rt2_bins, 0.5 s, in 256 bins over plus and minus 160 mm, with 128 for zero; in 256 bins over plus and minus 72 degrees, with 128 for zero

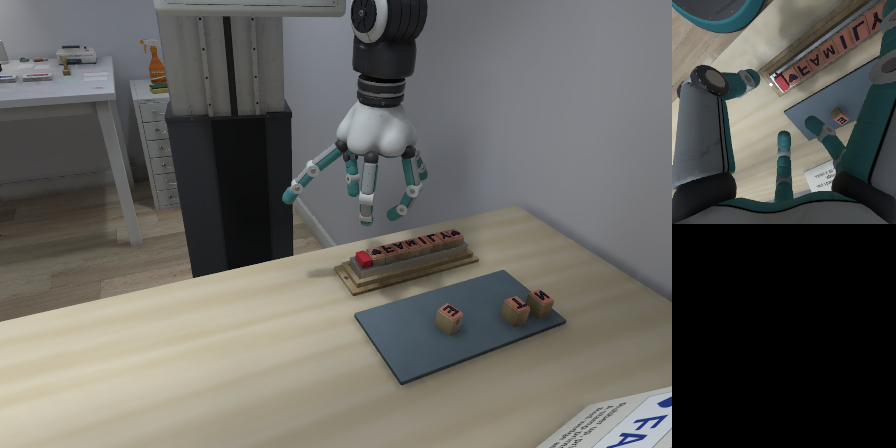R 476 176 139, 0 0 -100, 98 17 0, 66, tips 0 -53 147, 111 -36 130, 20 29 147, -21 29 147, -111 -36 130. Camera 995 -22 441, -82 23 -52, 25 97 4

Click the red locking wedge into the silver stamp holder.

0 126 127 149 128 128 128 144 128 128 128 128 128 128 128 128 128 128 128 128 128 128 128
